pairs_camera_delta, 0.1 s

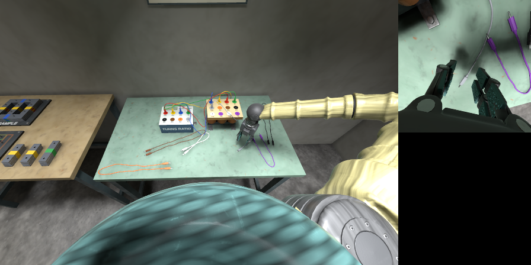R 274 39 895, 0 59 80, 80 49 -36, 46. Base. Head -16 53. Camera 809, 0 -60 -80

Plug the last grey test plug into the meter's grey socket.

position x=+3 y=+9 z=+9 rotation rx=-0.5 ry=+0.6 rz=-0.1 | base forward=+0 left=+0 turn_left=+0.0 | head pan=+0.1 tilt=+0.0
